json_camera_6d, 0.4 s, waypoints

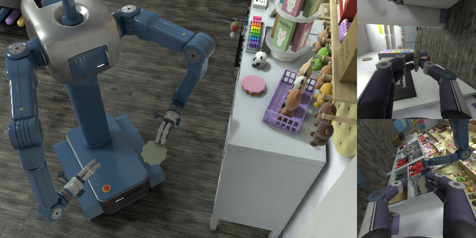R -337 189 1499, 56 -61 56, 38 -42 -83, 36, tips 0 -27 146, 12 26 147, -12 26 147. L -75 102 1598, -36 85 -38, 8 43 90, 5, tips 0 11 144, 12 -11 146, -12 -11 146. Camera 2216, 1 -60 -80
{"right": {"position": [-0.337, 0.189, 1.499], "rotation": [-0.741, -0.672, 0.001, 0.377, -0.417, -0.827], "gripper": 0.036, "thumb": [0.000, -0.027, 0.146], "index": [0.012, 0.026, 0.147], "middle": [-0.012, 0.026, 0.147]}, "left": {"position": [-0.075, 0.102, 1.598], "rotation": [-0.930, -0.294, 0.220, 0.075, 0.434, 0.898], "gripper": 0.005, "thumb": [0.000, 0.011, 0.144], "index": [0.012, -0.011, 0.146], "middle": [-0.012, -0.011, 0.146]}}

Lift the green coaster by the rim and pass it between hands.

{"right": {"position": [-0.324, 0.184, 1.551], "rotation": [-0.862, -0.506, 0.039, 0.299, -0.568, -0.767], "gripper": 0.036, "thumb": [0.000, -0.028, 0.146], "index": [0.012, 0.025, 0.147], "middle": [-0.012, 0.025, 0.147]}, "left": {"position": [-0.132, 0.107, 1.635], "rotation": [-0.665, -0.598, 0.447, 0.144, 0.484, 0.863], "gripper": 0.000, "thumb": [0.000, 0.002, 0.140], "index": [0.012, -0.004, 0.143], "middle": [-0.012, -0.004, 0.143]}}
